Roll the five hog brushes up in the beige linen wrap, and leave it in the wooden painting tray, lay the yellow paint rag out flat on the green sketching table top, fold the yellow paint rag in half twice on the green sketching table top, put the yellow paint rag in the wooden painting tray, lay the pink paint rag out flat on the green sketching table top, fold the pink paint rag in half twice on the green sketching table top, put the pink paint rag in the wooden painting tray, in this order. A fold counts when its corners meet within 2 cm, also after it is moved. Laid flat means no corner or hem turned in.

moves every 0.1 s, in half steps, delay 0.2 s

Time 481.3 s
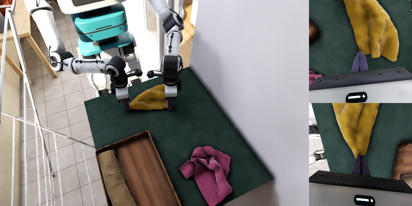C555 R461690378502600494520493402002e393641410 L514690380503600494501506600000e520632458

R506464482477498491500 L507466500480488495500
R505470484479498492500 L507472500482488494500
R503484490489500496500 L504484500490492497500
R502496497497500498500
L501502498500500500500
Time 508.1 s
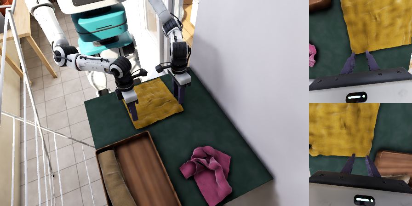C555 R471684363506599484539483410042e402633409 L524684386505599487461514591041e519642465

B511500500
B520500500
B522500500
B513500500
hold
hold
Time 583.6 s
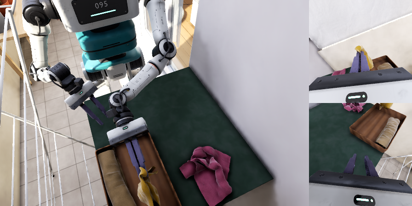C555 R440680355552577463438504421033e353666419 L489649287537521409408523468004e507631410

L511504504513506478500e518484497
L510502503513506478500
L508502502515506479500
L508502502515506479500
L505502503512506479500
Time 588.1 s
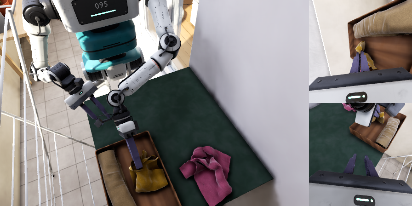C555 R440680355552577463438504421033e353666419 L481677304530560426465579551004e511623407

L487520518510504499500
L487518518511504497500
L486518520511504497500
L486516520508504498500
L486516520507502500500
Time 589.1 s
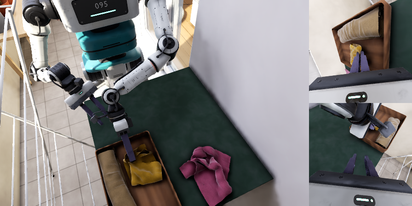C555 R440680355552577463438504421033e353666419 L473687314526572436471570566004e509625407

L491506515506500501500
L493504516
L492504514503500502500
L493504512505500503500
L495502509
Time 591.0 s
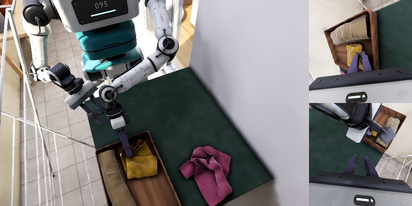C555 R440680355552577463438504421033e353666419 L469689320524578442470563572012e509625408

L497490510
L494486515
L495482516
L495480516
L496478511
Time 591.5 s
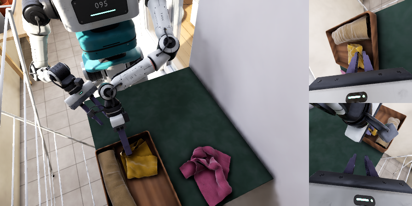C555 R440680355552577463438504421033e353666419 L468686322524578442470563572018e510624407

L499474506503500499500
L505470503504500500500
L510466503505500503500
L516468505505500503500
L514470504506500501500
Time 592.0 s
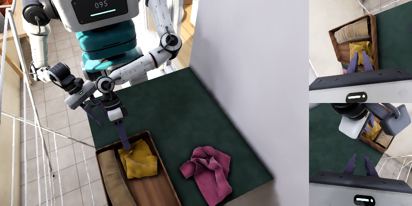C555 R440680355552577463438504421033e353666419 L468680324524579443470562573018e512622407

L510474503506500501500
L506486501
L504496500
hold
L500500500
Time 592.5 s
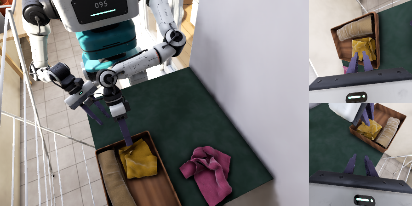C555 R440680355552577463438504421033e353666419 L471673325522582447469558576018e516618407

L502500497500500500496
L516504484502500501500
L533508468503500502492
L547510456503500502500
L553510450503500502490
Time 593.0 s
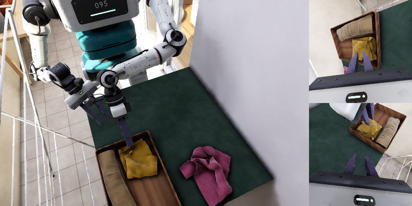C555 R440680355552577463438504421033e353666419 L472673324522582447469557576018e516618407

L554512448504500500500
L551514449503502502495
L544516457503502502500
L538518464503500502500
L527524470503500502500
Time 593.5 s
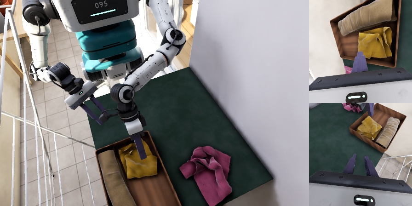C555 R440680355552577463438504421033e353666419 L486676310520585451468553578000e515616406

L521532476
L515534483502500501500
L509532489503500502500
L503526495
L501520498
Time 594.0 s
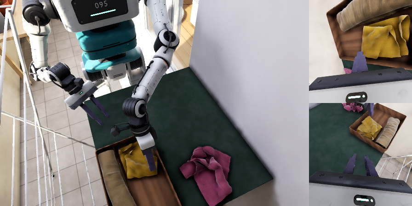C555 R440680355552577463438504421033e353666419 L494684303519587454467550580000e507617404

L500516500
L500512500
L500508500
L500506500
L499506502503500499500
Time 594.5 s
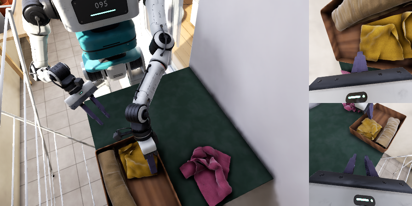C555 R440680355552577463438504421033e353666419 L494689302518587455467549581000e503618404

L498504503504500500500
L495500504503500502500
L496500507503500502500
L495502509
L494502510503500502500
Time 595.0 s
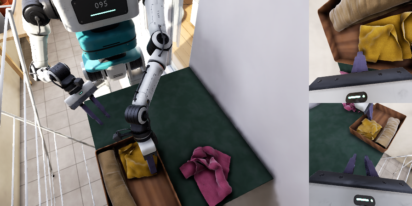C555 R440680355552577463438504421033e353666419 L494690303518588457467547582000e502618403

L493502512
L491500511503500502500
L490502513504500500500
L490502513504500500500
L491502511503500502500
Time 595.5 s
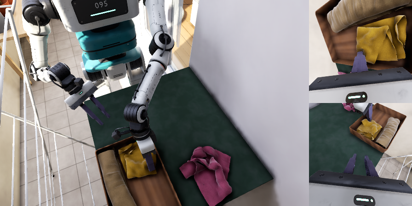C555 R440680355552577463438504421033e353666419 L492691306516590459466544583000e503618404

L493502512505500503500
L493502512
L492500509503500502500
L493500508504500500500
L494500506504500500500
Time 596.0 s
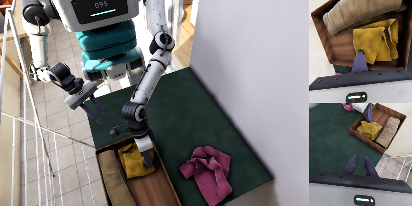C555 R440680355552577463438504421033e353666419 L489691309515592463465540585000e504619404

hold
L499500502
hold
hold
L498500503502500501500
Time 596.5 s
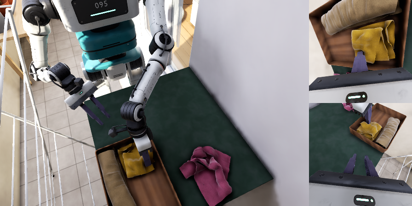C555 R440680355552577463438504421033e353666419 L488691310514593465465538586000e503619404

L496500507503500502500
L493500508503500502500
L493500508503500502500
L492502509503500502500
L492502509504500500500e500494500
L492502509504500500500e500494500
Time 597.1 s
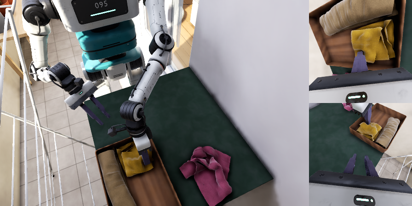C555 R440680355552577463438504421033e353666419 L487691312513594467464535587000e504619404

L491500511503500502500e505496499
L491500511503500502500e503500499
L492500509503500502500
L492500509503500502500
L495500509503500502500
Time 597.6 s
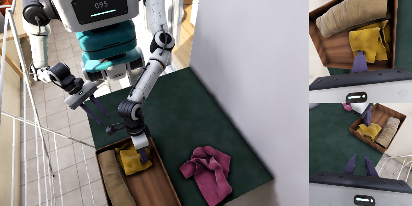C555 R440680355552577463438504421033e353666419 L485691314512595470464532588000e504618404

L495500509504500500500
L494500506504500500500
L496500502
hold
hold
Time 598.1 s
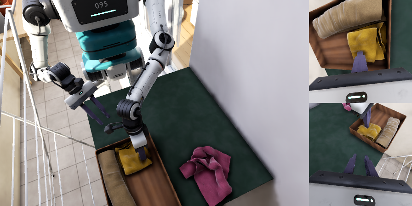C555 R440680355552577463438504421033e353666419 L483691317511596474464528589000e503618404

hold
L499498502
L499496502
hold
L500496500
L499498502502500501500
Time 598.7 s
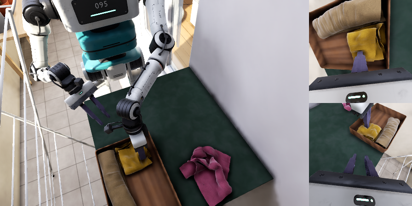C555 R440680355552577463438504421033e353666419 L483691317511596474464528589000e504618404

L497500505
L496500507503500502500
L496500507
L493500508502500501500
L494502510502500501500
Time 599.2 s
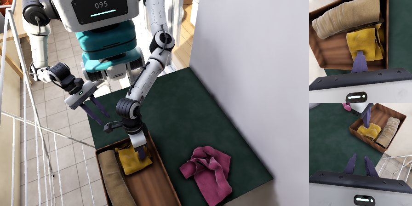C555 R440680355552577463438504421033e353666419 L482691318510596476463526589000e504618404

L495500509503500502500
L495500509
L493500508503500499500
L496502507503500499500
L496500502502500501500
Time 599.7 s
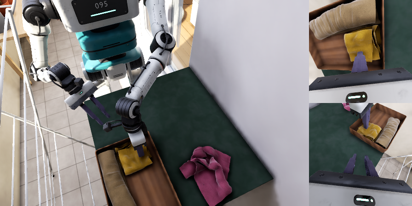C555 R440680355552577463438504421033e353666419 L481691320509597478463524590000e505618404

hold
hold
hold
L499502502
hold
hold
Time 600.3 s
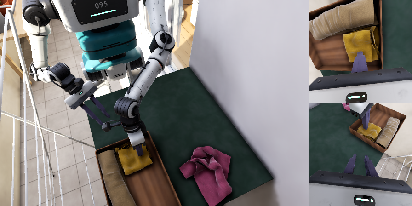C555 R440680355552577463438504421033e353666419 L480691321509597479463523590000e504618404

L499502502
L497502505502500501500
L496502507
L493500508502500501500
L493500508
L492500509502500501500
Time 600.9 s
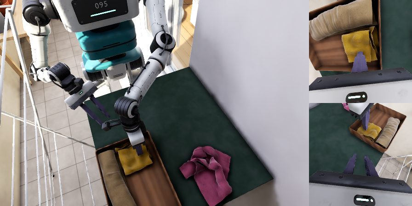C555 R440680355552577463438504421033e353666419 L479691322508598480463522590000e505619404

L492500509
L493500508503500499500
L496500507503500499500
L494500506502500501500
hold
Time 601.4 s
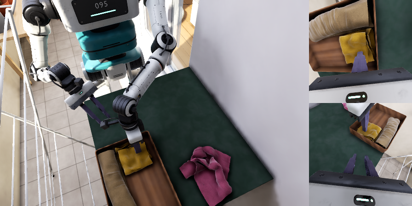C555 R440680355552577463438504421033e353666419 L477691324508598481463521591000e505619404

L499500502
hold
hold
L506494494498500499500
L510486487495500497500
L515480483492500498500
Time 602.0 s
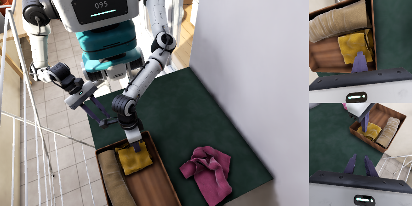C555 R440680355552577463438504421033e353666419 L477691325507598482463520591000e505619404

L515482483492500498500
L517484482492500498500
L517488480493500496500
L519494476493500496500
L520498475492500498500
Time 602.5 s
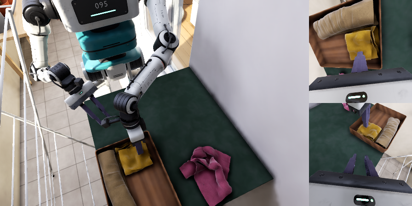C555 R440680355552577463438504421033e353666419 L481687321510596475463527589000e508618404

L521498473490500497500
L522498471490500497500
L517500475490500497500
L513500482493500496500
L509504489497500498500
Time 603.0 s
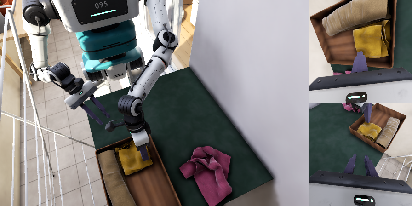C555 R440680355552577463438504421033e353666419 L486686314513594469464534587000e507617404

L506508494
L504516498
L501518498
L500516500
L500512500
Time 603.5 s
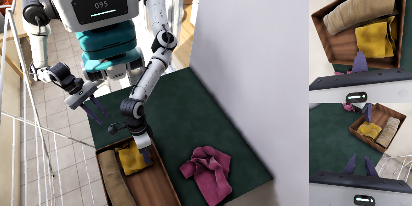C555 R440680355552577463438504421033e353666419 L488688311514593466465537586000e506618404

L500506500
L496502502502500501500
L494502506503500502500
L494500506503500502500
L493500508503500502500
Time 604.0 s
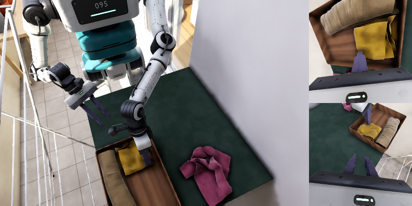C555 R440680355552577463438504421033e353666419 L488691312514593466465536586000e505619404

L491500511503500502500
L491502511504500500500
L491502511504500500500
L491500511503500502500
L494500510503500502500
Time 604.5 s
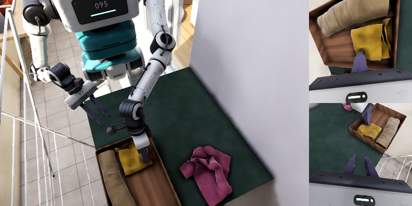C555 R440680355552577463438504421033e353666419 L486691314513594469464533587000e505619404

L495500509503500502500
L494500506503500502500
hold
hold
hold
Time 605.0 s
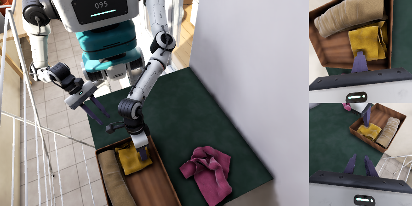C555 R440680355552577463438504421033e353666419 L484691316511595472464530588000e505619404

L498502499502500501500
L498504499504500500500
L498504499504500500500
L498504499503500502500
L500502500503500502500
L499500502
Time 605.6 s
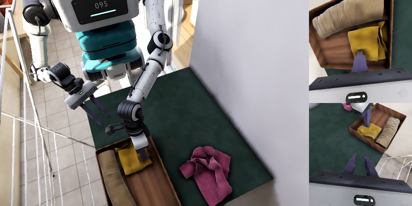C555 R440680355552577463438504421033e353666419 L484691316510596475463527589000e502618403

L495500504502500501500
L494502506
L493502508502500501500
L494500510
L493500512503500502500
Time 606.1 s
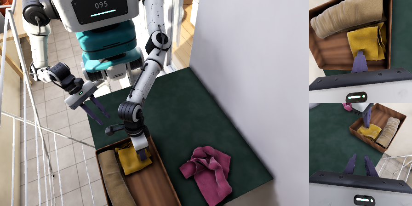C555 R440680355552577463438504421033e353666419 L483692317509597477463525590000e500617403

L494502510
L494502510503500499500
L494500510503500499500
L495500509
L496502507502500501500
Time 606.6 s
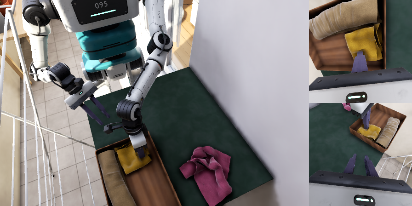C555 R440680355552577463438504421033e353666419 L481692320509597479463523590000e502618404

L498502503502500501500
L497500501
hold
hold
L500498500
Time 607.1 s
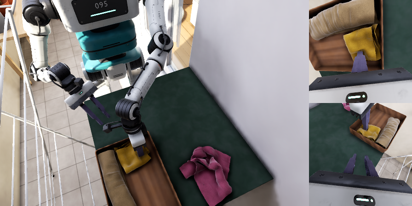C555 R440680355552577463438504421033e353666419 L480692321508598480463521590000e502619404

L500494500
L501492498e509490501
L501490498498500499500e508490498
L501490498
L501488498498500499500
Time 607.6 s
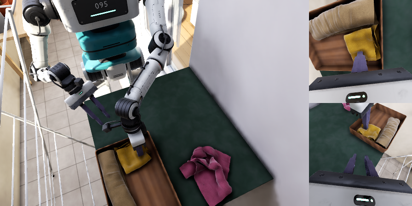C555 R440680355552577463438504421033e353666419 L480691321508598480463521590000e503618403

L501484494496500500500
L502478489494500499500
L500474484493500496500
L498470480493500496500
L497472482492500498500
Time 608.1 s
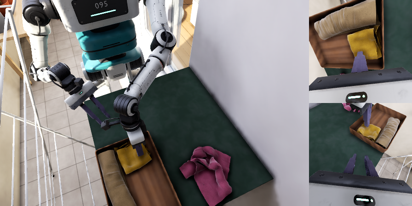C555 R440680355552577463438504421033e353666419 L480686319510597476463526589000e505616403

L498476485494500499500
L499488490497500498500
hold
hold
hold
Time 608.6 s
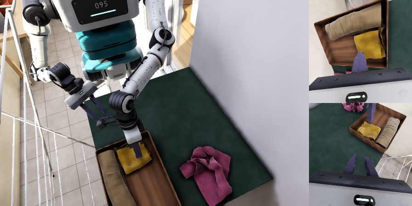C555 R440680355552577463438504421033e353666419 L480680315512595471464531588000e504613402

L501500510503500502500
L501500522509500505500
L501500526511500504500
L500502528511500504500
L500502531511500504500
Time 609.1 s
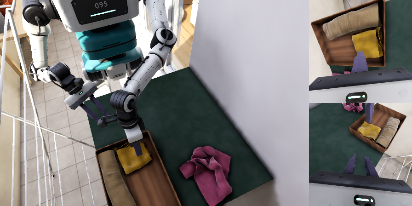C555 R440680355552577463438504421033e353666419 L480680317510596474463528589000e505614403

L500502531511500504500
L500500528511500504500
L496500526511500504500
L497504521510500503500
L496508519508500502500
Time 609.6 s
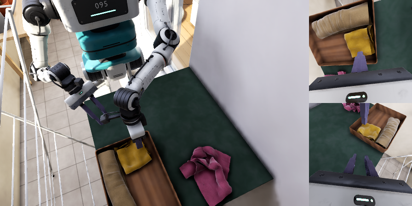C555 R440680355552577463438504421033e353666419 L480680326506599485463516591000e508614403

L497514517508500502500
L497516517507500504500
L496516514507500504500
L497516510506500501500
L496518507
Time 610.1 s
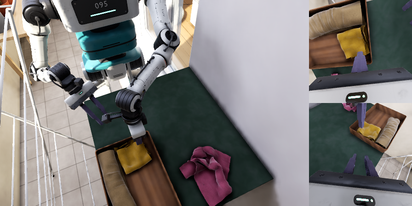C555 R440680355552577463438504421033e353666419 L479684331503600493462508592000e509616404

L497518505502500501500
L501516503
L501514503
L499516502
L499516502
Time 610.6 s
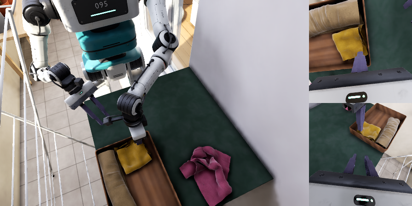C555 R440680355552577463438504421033e353666419 L478688332502600495462505592000e507618404

L499514502
L501510503
L499508502
L500506500
hold
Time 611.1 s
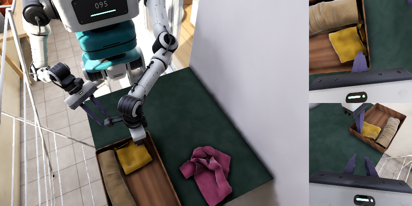C555 R440680355552577463438504421033e353666419 L478692333502600495462505592000e507620405

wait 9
L500498500
L500496500
L500492500
L500488500
L500486500
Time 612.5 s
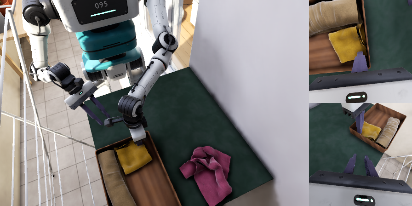C555 R440680355552577463438504421033e353666419 L478692333502600495462505592000e507620405

L501484498
L501482494497500498500
L503480490492500498500
L505476484490500497500
L507474481490500497500e509484496
